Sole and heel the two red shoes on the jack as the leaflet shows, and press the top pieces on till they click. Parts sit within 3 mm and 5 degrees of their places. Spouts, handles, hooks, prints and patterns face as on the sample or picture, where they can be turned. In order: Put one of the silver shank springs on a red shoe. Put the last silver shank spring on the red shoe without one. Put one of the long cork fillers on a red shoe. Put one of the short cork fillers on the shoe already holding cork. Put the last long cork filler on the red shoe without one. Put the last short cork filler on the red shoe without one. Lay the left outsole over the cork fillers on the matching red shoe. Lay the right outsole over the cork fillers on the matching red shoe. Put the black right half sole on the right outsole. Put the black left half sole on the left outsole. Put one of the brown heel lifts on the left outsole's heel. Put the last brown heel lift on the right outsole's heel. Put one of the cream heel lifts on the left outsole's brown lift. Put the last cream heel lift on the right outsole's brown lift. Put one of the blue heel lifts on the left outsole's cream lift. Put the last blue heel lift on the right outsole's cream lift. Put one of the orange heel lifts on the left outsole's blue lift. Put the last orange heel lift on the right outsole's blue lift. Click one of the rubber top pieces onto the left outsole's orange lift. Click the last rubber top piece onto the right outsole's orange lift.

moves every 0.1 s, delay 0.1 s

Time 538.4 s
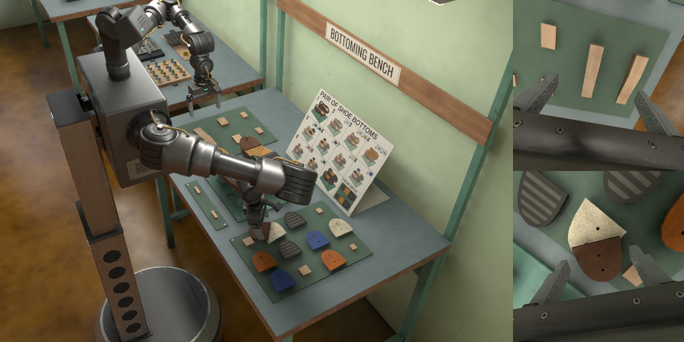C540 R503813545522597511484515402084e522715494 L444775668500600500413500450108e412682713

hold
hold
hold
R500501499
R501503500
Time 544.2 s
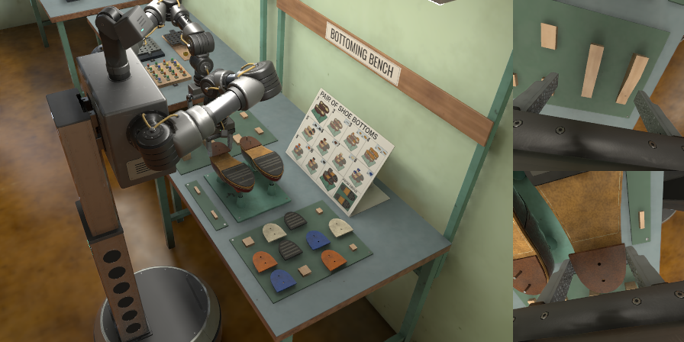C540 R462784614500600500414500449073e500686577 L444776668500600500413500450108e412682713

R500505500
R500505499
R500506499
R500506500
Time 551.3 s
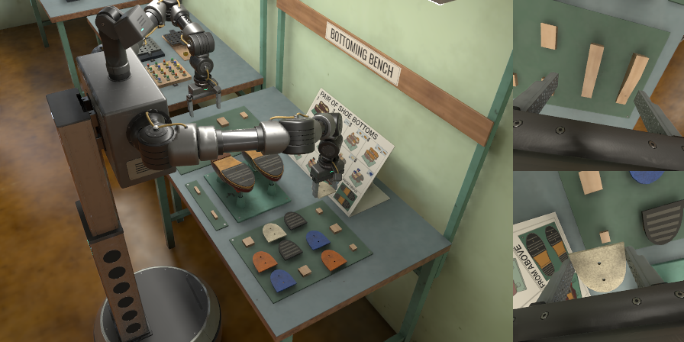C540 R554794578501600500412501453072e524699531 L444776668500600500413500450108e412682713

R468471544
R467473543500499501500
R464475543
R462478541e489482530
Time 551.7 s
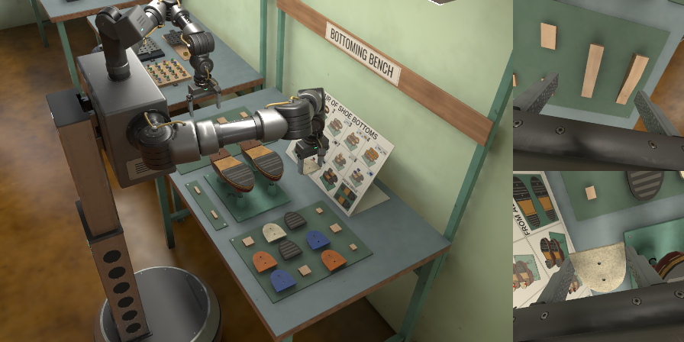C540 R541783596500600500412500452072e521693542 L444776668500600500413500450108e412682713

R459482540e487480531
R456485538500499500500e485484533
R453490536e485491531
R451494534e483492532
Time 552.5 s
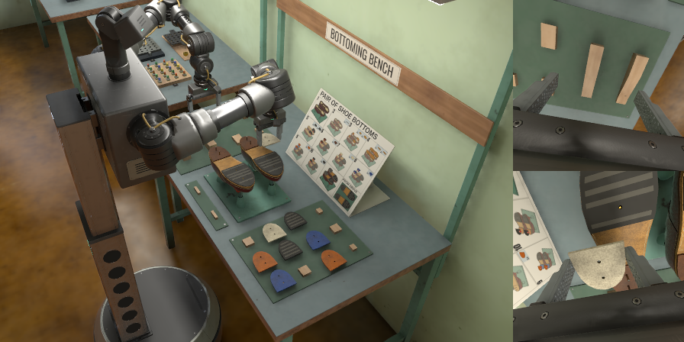C540 R503777624501600500413500451072e508685567 L444776668500600500413500450108e412682713

R461511522
R473513515
R485511508
R495507503
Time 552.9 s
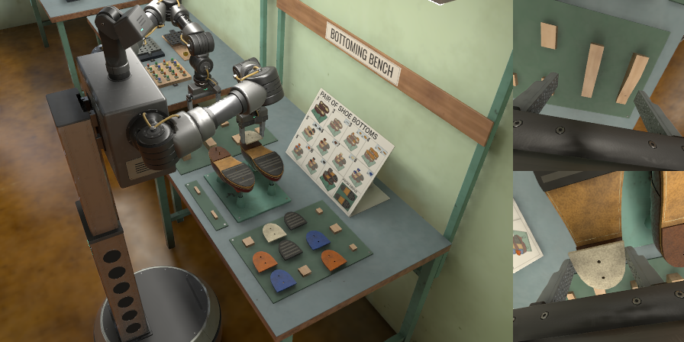C540 R491782631501600500413500451072e502690575 L444776669500600500413500450108e412682713

hold
hold
R500499500
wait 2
R500500500502500501500
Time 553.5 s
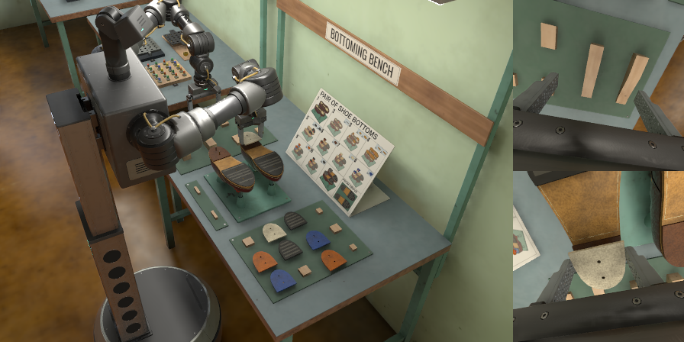C540 R491782631500600500413500451072e502690576 L444776668500600500413500450108e412682713

R499500500505500503500
R499501500505500503500
R500503500503500502500
R500504500
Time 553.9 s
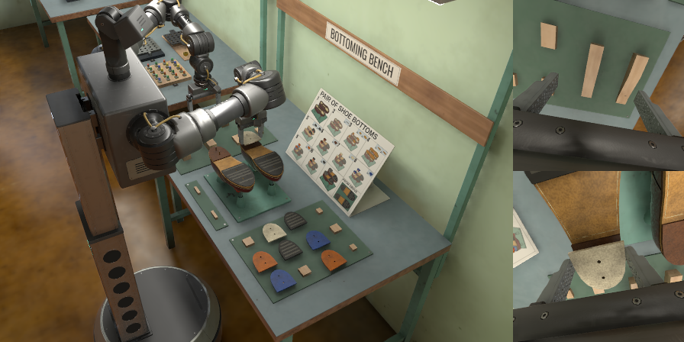C540 R491783631497600505413500451072e505691572 L444776668500600500413500450108e412682713

R499505500
R499505500
R500506500
R500505500
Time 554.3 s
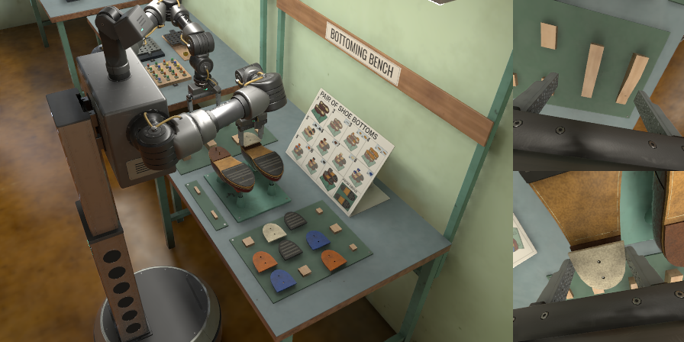C540 R490785631497600505413500451072e505693572 L444776669500600500413500450108e412682713

R500505500
R500505500
R500505500
R500504500
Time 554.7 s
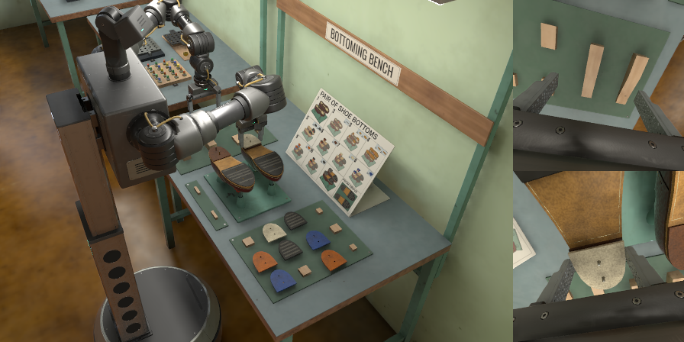C540 R491787631497600505413500451072e505694573 L444776668500600500413500450108e412682713

hold
hold
hold
R500500500500500500511
hold
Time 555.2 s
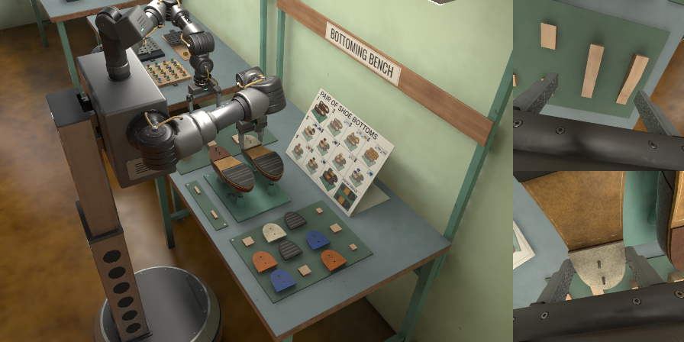C540 R491788631497600505413500451072e505695573 L444776668500600500413500450108e412682713

hold
hold
R500493499
R500480499
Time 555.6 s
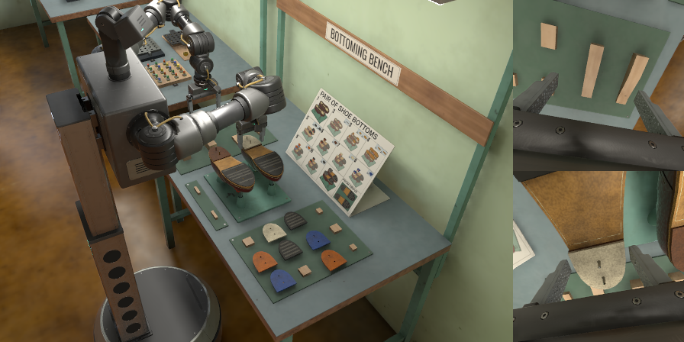C540 R491788631497600505413500451083e505694573 L444776668500600500413500450108e412682713

R502473489
R507474470e517476473
R512482453499499500500e524482461
R515488444e527487452
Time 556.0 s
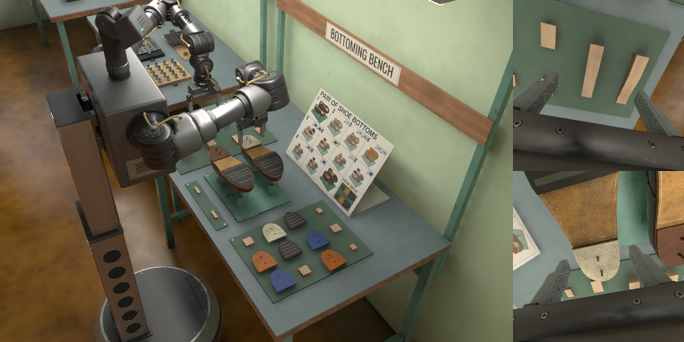C540 R492778624497600505413500450083e511686563 L444776669500600500413500450108e412682713

R515495441499499500500e525493450
R514497440499499499500
R513499441498498499500
R513500442
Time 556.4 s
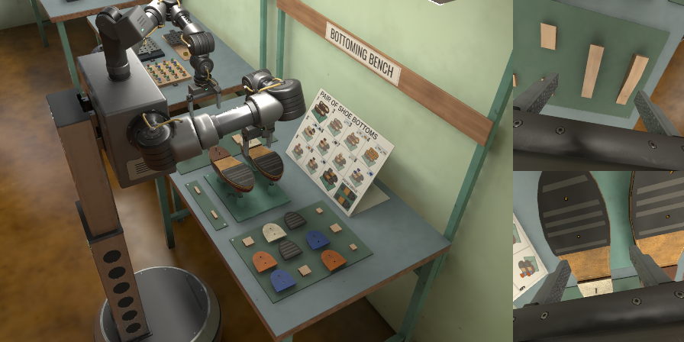C540 R498776601498600505414501449083e520684542 L444776668500600500413500450108e412682713

R514503442
R515507442499499500500e510500446
R515512442499498500500
R514516443
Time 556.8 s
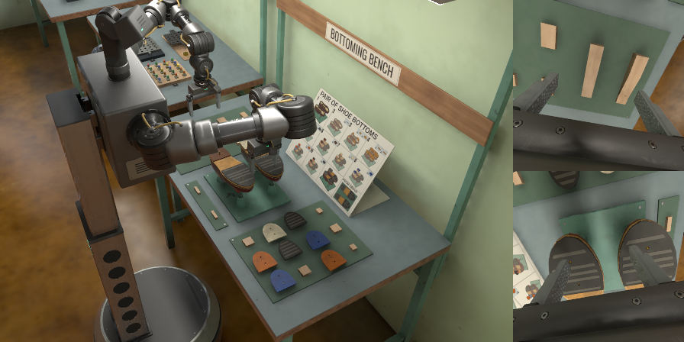C540 R504778577499600503415500447083e524685520 L444776668500600500413500450108e412682713

R512522447498499500500
R511529451498499499500
R511537456
R510543462499499499500
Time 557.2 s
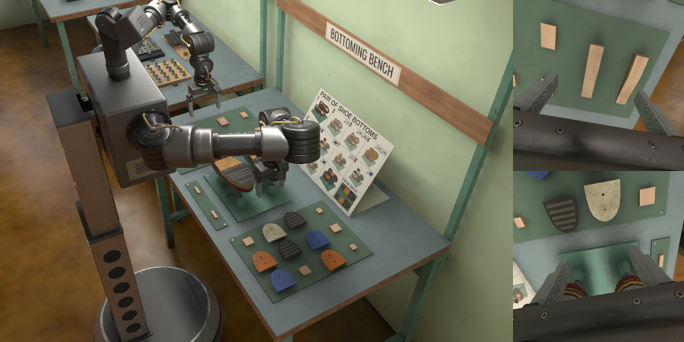C540 R509788557499600502416500446083e525693502 L444776668500600500413500450108e412682713

R508546467e496529475
R506545473499499500500e496527481
R505540479e496524487
R503531487500499499500
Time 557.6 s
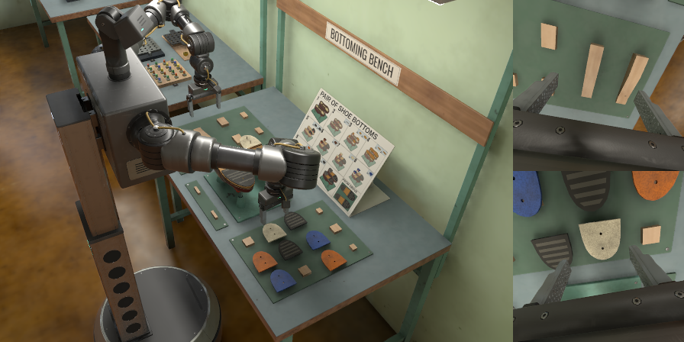C540 R512806544499600500417499445083e523705493 L444776668500600500413500450108e412682713

R501520494
R500509498
R500502500
hold
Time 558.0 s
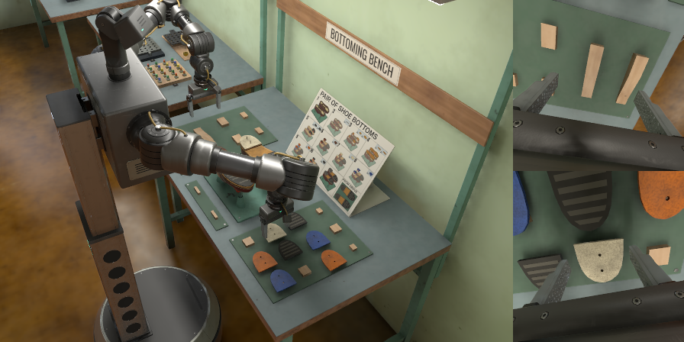C540 R513813541500600500417500444083e523708492 L444776668500600500413500450108e412682713

hold
hold
R499506499500503500500
R499513499500506500500
R499515499500507500500
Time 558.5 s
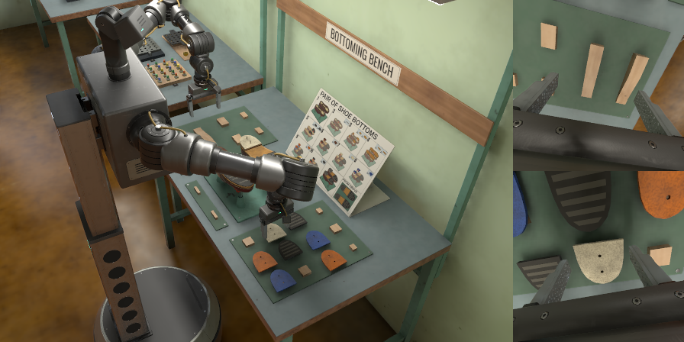C540 R512815541500600500415500447083e523710492 L444776668500600500413500450108e412682713

R500512500500507500500
hold
R500502500500502500500
hold
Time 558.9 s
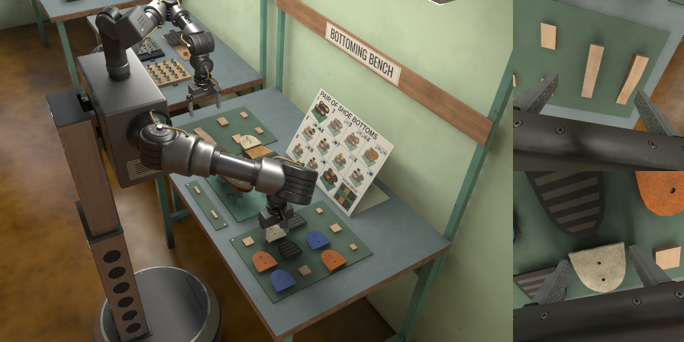C540 R513819541500600500412500453083e522712493 L444776668500600500413500450108e412682713

hold
hold
R500500500500500500487
hold
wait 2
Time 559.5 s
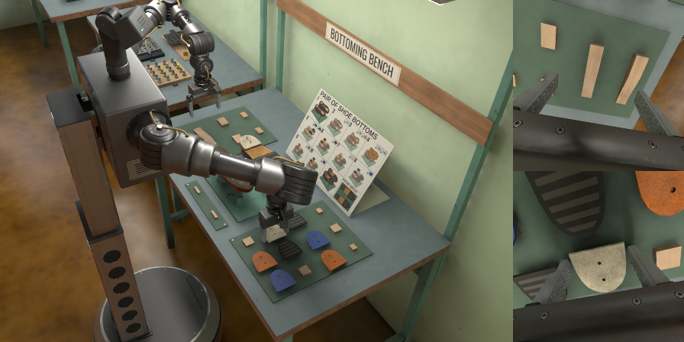C540 R513819541500600500412500453072e522712493 L444776668500600500413500450108e412682713

R499493500
R500480500
R499465504
R497453512e504469506
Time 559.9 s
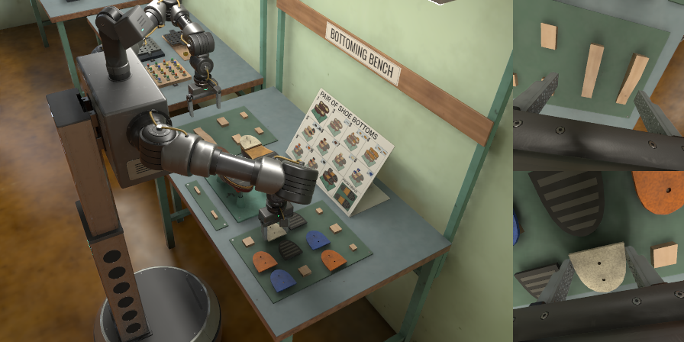C540 R513814541500600500412500453072e523708492 L444776668500600500413500450108e412682713

R495447521e506463515
R494446527500499500500e505461522
R492448531
R490451534
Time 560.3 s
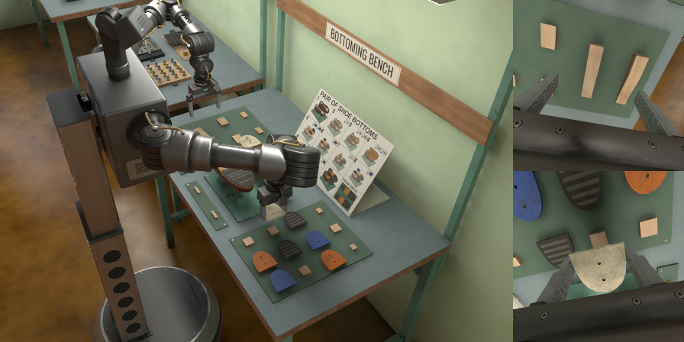C540 R510793550500600501412501453072e525693499 L444775668500600500413500450108e412682713

R484458537
R478465541
R472474545e497476552
R468482547500499500500e491473561
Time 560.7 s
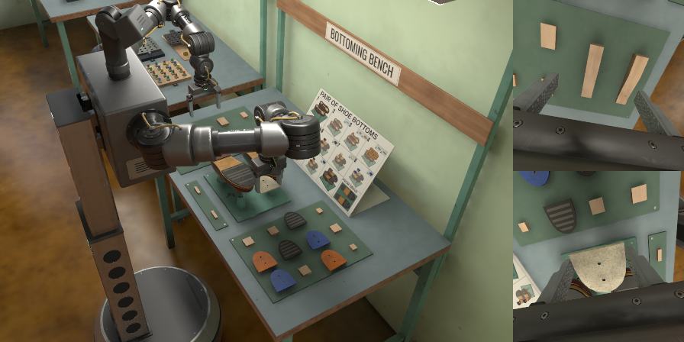C540 R503777565500600501412501453072e524682517 L444776668500600500413500450108e412682713

R464490547e488478563
R462495547
R461500546500499501500
R460503545
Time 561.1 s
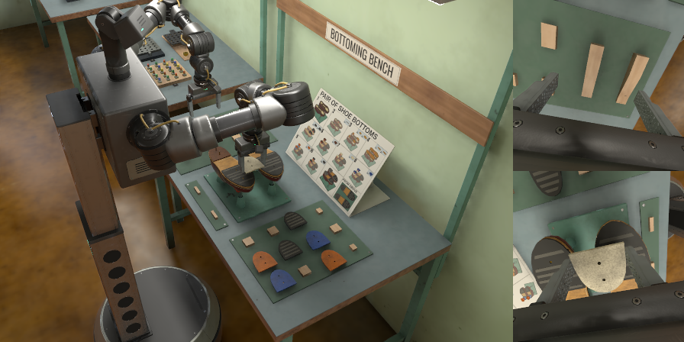C540 R489773584500600500412501452072e519677542 L444776669500600500413500450108e412682713

R460506545
R460508544e474507555
R461510543e471508552
R464512540
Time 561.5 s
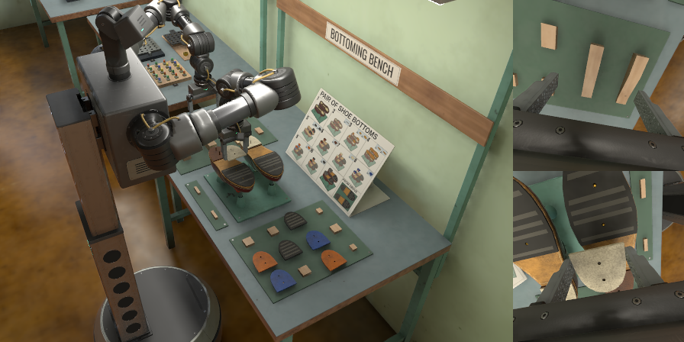C540 R473775602500600500413500451072e508680565 L444776668500600500413500450108e412682713

R471514532
R481516521501499500500
R490513511
R497506504
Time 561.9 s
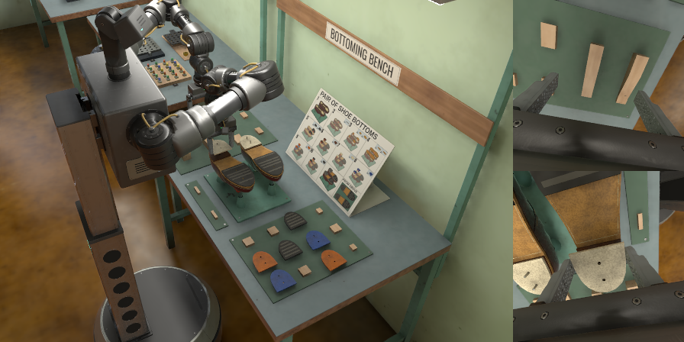C540 R462781614500600500413500450072e501686576 L444776669500600500413500450108e412682713

R499501500500500500500
R500500499
hold
hold
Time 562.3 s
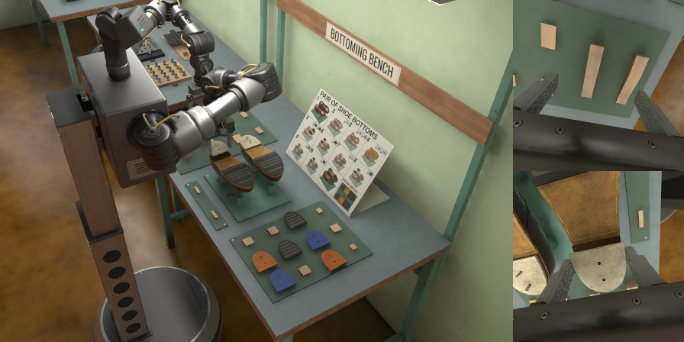C540 R462782614500600500413500450072e501686576 L444776668500600500413500451108e412682713

R500501500
R500502500500501500500
R500503500
R500504499
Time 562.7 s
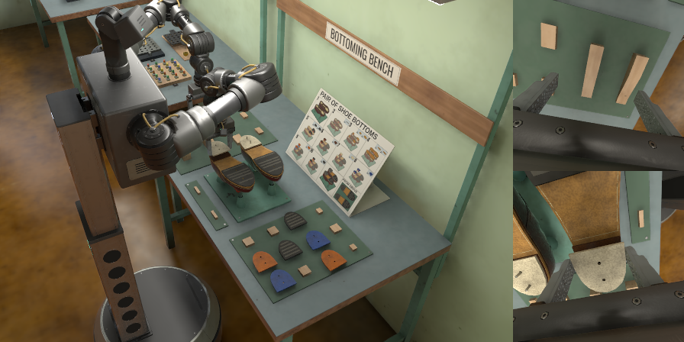C540 R462783614500600500413500451072e501687576 L444776668500600500413500450108e412682713

R500505499
R500505500
R500505500
R500505500
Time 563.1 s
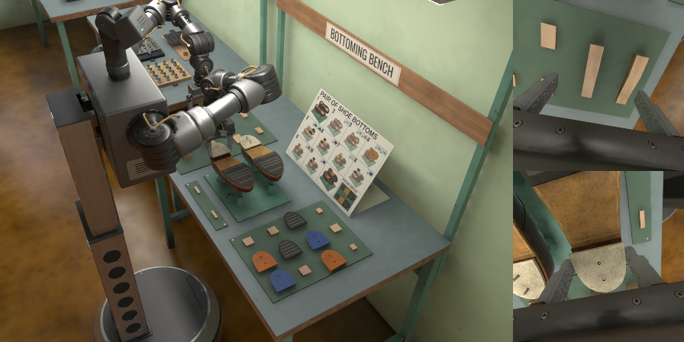C540 R462785614500600500413500451072e501688577 L444776668500600500413500450108e412682713

R500506500
R500505500
R500505500
R500504500
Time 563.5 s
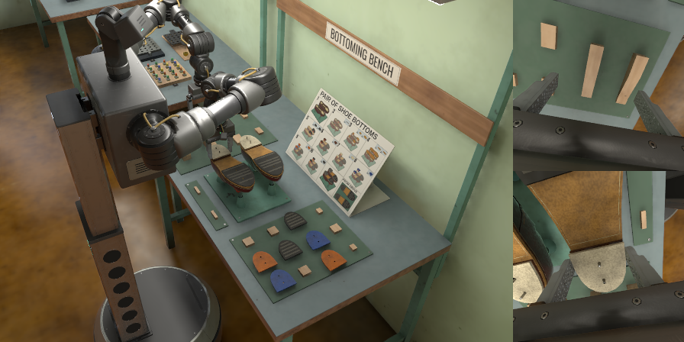C540 R462787614500600500413500451072e501690577 L444776668500600500413500450108e412682713

R500503500
hold
hold
R500500499500500500510
hold
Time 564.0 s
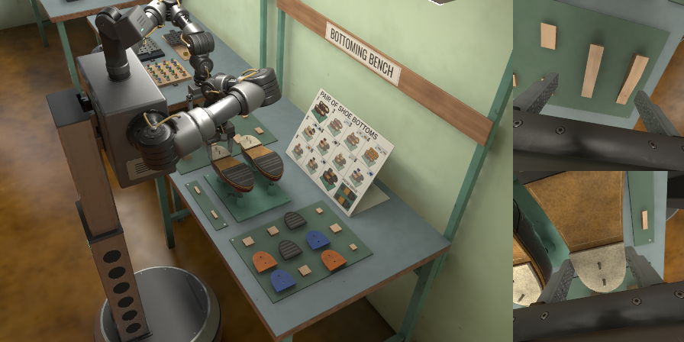C540 R462788614500600500413500451072e501691577 L444776668500600500413500450108e412682713

hold
hold
hold
R499500500
R499493500
